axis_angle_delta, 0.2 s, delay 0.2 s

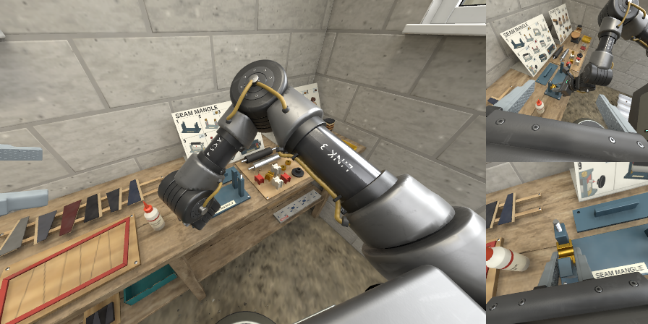R 513 45 901, 68 18 -71, 26 -97 0, 25. L 375 213 1217, 42 -75 -51, -88 -47 -3, 110. Base. Head -17 40. Camera 132 -24 1377, 73 -22 -65, -29 -96 0

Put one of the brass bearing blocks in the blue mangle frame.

right position: 0.0 0.0 -4.6; rotation: -0.02 -0.97 -0.23 0.2; gripper: 0.0
left position: 0.0 0.0 0.0
base: 0.0 0.0 0.0
head: -0.1 0.1
